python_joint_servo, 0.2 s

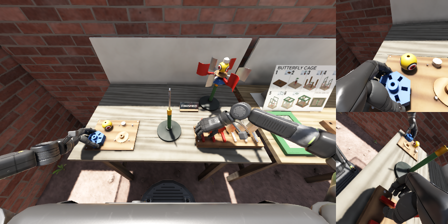R joints 54 62 -72 110 99 -57 -53, 356 -197 65, 0 0 -100, 1 100 0, 34, tips 15 22 124, 21 72 125, 4 71 125, -12 72 122, -28 74 109. L joints 74 93 -117 117 4 -22 124, 359 406 35, 23 -41 -89, -87 -49 0, 76, tips 15 1 126, 21 -90 126, 4 -90 125, -13 -90 121, -28 -88 109. Torso joints 374. Base. Head 0 50. Camera 68 1 612, 64 0 -77, 0 -100 0
right.servo_j([0.936, 1.086, -1.251, 1.916, 1.725, -0.997, -0.933])
right.gripper.move(0.034)
right.move_thumb(0.015, 0.022, 0.124)
right.move_index(0.021, 0.072, 0.125)
right.move_middle(0.004, 0.071, 0.125)
right.move_ring(-0.012, 0.072, 0.122)
right.move_little(-0.028, 0.074, 0.109)
left.servo_j([1.291, 1.620, -2.050, 2.037, 0.069, -0.392, 2.171])
left.gripper.move(0.076)
left.move_thumb(0.015, 0.001, 0.126)
left.move_index(0.021, -0.090, 0.126)
left.move_middle(0.004, -0.090, 0.125)
left.move_ring(-0.013, -0.090, 0.121)
left.move_little(-0.028, -0.088, 0.109)
torso.move(0.374)
base.move(0.000, 0.000, 0.000)
head.move(0.000, 0.871)

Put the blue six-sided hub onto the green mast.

right.servo_j([0.938, 1.085, -1.250, 1.914, 1.730, -1.004, -0.943])
right.move_index(0.021, 0.071, 0.126)
right.move_ring(-0.012, 0.073, 0.122)
right.move_little(-0.027, 0.074, 0.109)
left.servo_j([1.290, 1.619, -2.050, 2.035, 0.075, -0.390, 2.169])
left.gripper.move(0.061)
left.move_thumb(0.015, -0.018, 0.126)
left.move_index(0.021, -0.078, 0.126)
left.move_middle(0.004, -0.083, 0.124)
left.move_ring(-0.013, -0.085, 0.122)
left.move_little(-0.028, -0.087, 0.109)
